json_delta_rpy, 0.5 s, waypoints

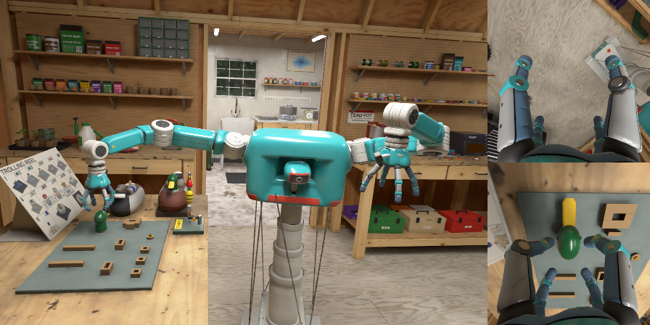R 372 -731 115, 1 1 -100, 51 86 1, 62, tips 0 -38 123, 38 0 123, 0 38 123, -38 0 123. L 509 249 300, 0 0 -100, 0 -100 0, 126, tips 0 73 123, 73 0 123, 0 -73 123, -73 0 123. Base. Camera 1424 -65 569, -97 -11 -23, -13 99 4

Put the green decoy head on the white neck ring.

{"right": {"position": {"x": -2.0, "y": -0.3, "z": -40.0}, "rotation": {"roll": -0.1, "pitch": 0.1, "yaw": 0.3}, "grip": 0.42, "thumb": {"thumb_x": 0.0, "thumb_y": 4.0, "thumb_z": 0.0}, "index": {"index_x": -5.0, "index_y": 0.0, "index_z": 0.0}, "middle": {"middle_x": 0.0, "middle_y": -5.5, "middle_z": 0.0}, "ring": {"ring_x": 5.5, "ring_y": 0.0, "ring_z": 0.0}}, "left": {"position": {"x": -0.1, "y": -0.1, "z": 0.2}, "rotation": {"roll": 0.0, "pitch": 0.3, "yaw": 0.0}}, "base": {"forward": 0.5, "left": 0.0, "turn_left": 0.0}}
